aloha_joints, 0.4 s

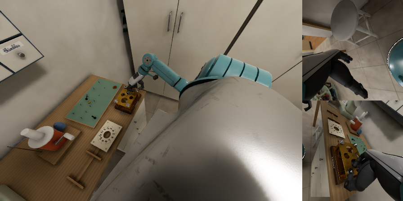R joints 10 35 11 98 66 -86 -55, 427 -365 839, 0 0 -100, 59 81 0, 16, tips 17 25 106, 17 68 107, 7 43 74. L joints -17 36 -34 101 7 -83 80, 103 306 611, -63 -10 -77, -52 -68 51, 96, tips 15 12 123, 21 -106 124, 4 -106 125. Torso joints 321. Base. Camera 103 -59 1364, 31 -46 -83, -83 -56 0
[-0.294, 0.635, -0.602, 1.764, 0.125, -1.445, 1.399, 1.00, 0.015, 0.012, 0.123, 0.021, -0.106, 0.124, 0.004, -0.106, 0.125, 0.183, 0.609, 0.195, 1.705, 1.145, -1.496, -0.962, 0.16, 0.017, 0.025, 0.106, 0.017, 0.068, 0.107, 0.007, 0.043, 0.074, 0.321, 0.000, 0.000, 0.000]

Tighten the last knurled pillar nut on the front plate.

[-0.294, 0.634, -0.602, 1.764, 0.125, -1.446, 1.399, 1.00, 0.015, 0.012, 0.123, 0.021, -0.106, 0.124, 0.004, -0.106, 0.125, 0.176, 0.598, 0.184, 1.670, 1.136, -1.467, -0.995, 0.15, 0.017, 0.026, 0.106, 0.018, 0.068, 0.108, 0.006, 0.043, 0.074, 0.321, 0.000, 0.000, 0.000]
